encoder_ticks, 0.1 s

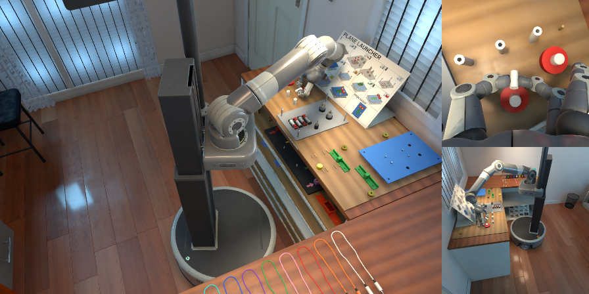R joints -31 68 27 62 -26 83 -66, 429 515 823, -48 7 -88, 4 100 6, 10, tips 0 -20 157, 30 114 166, 0 13 159, -30 116 165. Torso joints 757. Base. Camera 85 -848 1955, -5 65 -76, 100 1 -5
1698,2821,2358,2758,1751,2992,1298,10,0,-20,157,30,114,166,0,13,159,-30,116,165,757,0,0,2048

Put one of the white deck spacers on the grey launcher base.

1695,2825,2355,2753,1747,3000,1299,0,0,-15,155,30,106,171,0,7,157,-30,109,169,757,0,0,2048
